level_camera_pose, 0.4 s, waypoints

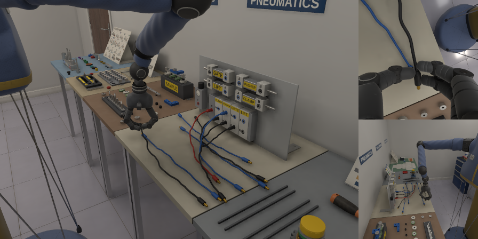R -188 576 1116, -8 100 4, -100 -8 -3, 5, tips 0 -17 158, 15 6 160, -15 15 161. Base. Camera 639, -1 43 90, 100 3 0
R453644529492600504400492497005t500500500i500500500m500500500 B500500500

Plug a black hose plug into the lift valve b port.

R467640515488599509410485541000t500504498i500497498m500495498
